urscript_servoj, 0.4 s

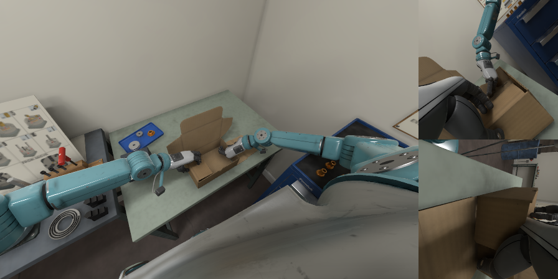R joints 20 59 -49 93 110 -26 -138, 450 -273 18, 75 10 -66, -25 96 -14, 0, tips 15 38 124, 18 50 125, 4 49 124. L joints 69 20 -102 93 66 -18 -5, 395 -86 79, 6 -28 -96, -14 95 -29, 38, tips 15 -22 123, 21 -74 125, 4 -76 124. Torso joints 366. Base. Head -26 52. Camera 115 -30 615, 55 -27 -79, -43 -90 0
servoj([0.3541, 1.0311, -0.8577, 1.6275, 1.9234, -0.4581, -2.4111]) # right
rq_move(255) # right
set_thumb([0.015, 0.038, 0.124]) # right
set_index([0.018, 0.050, 0.125]) # right
set_middle([0.004, 0.049, 0.124]) # right
servoj([1.2094, 0.3576, -1.7788, 1.6261, 1.1557, -0.3175, -0.0798]) # left
rq_move(153) # left
set_thumb([0.015, -0.022, 0.123]) # left
set_index([0.021, -0.074, 0.125]) # left
set_middle([0.004, -0.076, 0.124]) # left
set_torso([0.366])
set_base([0.000, 0.000, 0.0000])
set_head([-0.4491, 0.9082])

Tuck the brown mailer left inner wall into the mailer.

servoj([0.2979, 0.9996, -0.8033, 1.5959, 1.9919, -0.4678, -2.5472]) # right
rq_move(254) # right
set_thumb([0.018, 0.061, 0.114]) # right
set_index([0.020, 0.034, 0.118]) # right
set_middle([0.005, 0.042, 0.121]) # right
servoj([1.1583, 0.2679, -1.6999, 1.6609, 0.7450, -0.6829, 0.1700]) # left
rq_move(220) # left
set_thumb([0.016, -0.035, 0.121]) # left
set_index([0.021, -0.065, 0.123]) # left
set_middle([0.004, -0.069, 0.124]) # left
set_base([0.000, 0.000, -0.0002])
